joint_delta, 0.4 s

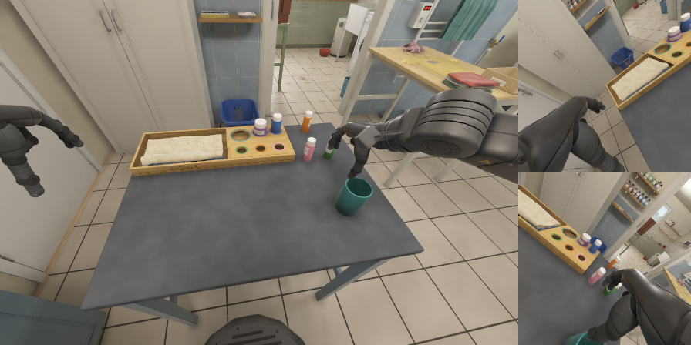R joints 114 77 -89 130 -113 71 -126, 471 -280 130, 13 1 -99, 99 8 13, 79, tips 15 0 124, 24 94 125, 6 94 125, -10 41 66, -21 40 59. L joints 92 68 -47 122 77 -99 47, 456 299 202, 0 0 -100, -100 0 0, 96, tips 15 12 123, 23 -105 124, 6 -106 126, -10 -40 66, -21 -39 60. Torso joints 170. Base. Head -9 37. Camera 169 -14 448, 66 -12 -74, -15 -99 3

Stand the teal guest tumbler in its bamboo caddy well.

R491642516577541473422499t500500500i500500500m500500500r500500500l500500499 L500499499499499500500500t500500500i500499501m500500500r500500500l500500500 B500500500
